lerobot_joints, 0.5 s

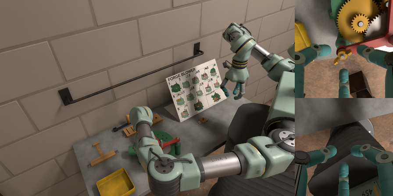R joints 112 24 -70 135 -95 117 55, 264 -80 320, 0 0 -100, -93 -37 0, 29, tips 0 -23 146, 20 11 146, -20 11 146. L joints 93 51 -96 96 -121 105 -83, 515 303 137, 0 -1 -100, -10 -100 1, 50, tips 0 33 147, 29 -16 146, -29 -17 147. Torso joints 272. Base. Camera 128 725 876, 51 -62 -59, -81 -57 -10
{"right_j1.pos": 112.0, "right_j2.pos": 24.0, "right_j3.pos": -69.8, "right_j4.pos": 134.8, "right_j5.pos": -94.8, "right_j6.pos": 116.8, "right_j7.pos": 55.0, "right_grip.pos": 21, "right_thumb_x.pos": 0.0, "right_thumb_y.pos": -22.6, "right_thumb_z.pos": 146.2, "right_index_x.pos": 19.6, "right_index_y.pos": 10.9, "right_index_z.pos": 146.2, "right_middle_x.pos": -20.0, "right_middle_y.pos": 11.1, "right_middle_z.pos": 146.1, "left_j1.pos": 93.5, "left_j2.pos": 50.7, "left_j3.pos": -95.5, "left_j4.pos": 96.2, "left_j5.pos": -120.9, "left_j6.pos": 104.6, "left_j7.pos": -83.3, "left_grip.pos": 35, "left_thumb_x.pos": 0.0, "left_thumb_y.pos": 33.1, "left_thumb_z.pos": 146.5, "left_index_x.pos": 28.5, "left_index_y.pos": -16.4, "left_index_z.pos": 146.4, "left_middle_x.pos": -28.5, "left_middle_y.pos": -16.9, "left_middle_z.pos": 146.5, "t1.pos": 272.1, "forward.pos": 0.0, "left.pos": 0.0, "turn_left.pos": 0.0}

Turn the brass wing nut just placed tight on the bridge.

{"right_j1.pos": 112.0, "right_j2.pos": 24.0, "right_j3.pos": -69.8, "right_j4.pos": 134.8, "right_j5.pos": -94.7, "right_j6.pos": 116.9, "right_j7.pos": 55.0, "right_grip.pos": 20, "right_thumb_x.pos": 0.0, "right_thumb_y.pos": -22.7, "right_thumb_z.pos": 146.2, "right_index_x.pos": 19.9, "right_index_y.pos": 10.6, "right_index_z.pos": 146.2, "right_middle_x.pos": -20.1, "right_middle_y.pos": 11.2, "right_middle_z.pos": 146.1, "left_j1.pos": 91.5, "left_j2.pos": 50.8, "left_j3.pos": -92.5, "left_j4.pos": 96.2, "left_j5.pos": -123.3, "left_j6.pos": 106.6, "left_j7.pos": -59.9, "left_grip.pos": 35, "left_thumb_x.pos": 0.0, "left_thumb_y.pos": 33.2, "left_thumb_z.pos": 146.5, "left_index_x.pos": 28.2, "left_index_y.pos": -16.2, "left_index_z.pos": 146.8, "left_middle_x.pos": -29.0, "left_middle_y.pos": -16.7, "left_middle_z.pos": 147.1, "t1.pos": 272.1, "forward.pos": 0.1, "left.pos": 0.0, "turn_left.pos": 0.0}
